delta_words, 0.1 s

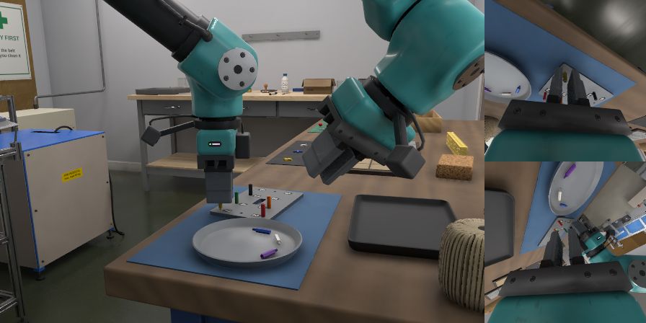R 95 120 506, -61 72 31, -78 -49 -39, 14. L -39 191 626, 0 100 0, 4 0 100, 13. Camera 224, 0 22 98, 100 2 0

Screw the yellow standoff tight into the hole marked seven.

R right 0 L right 0 tipaway 0 close 3
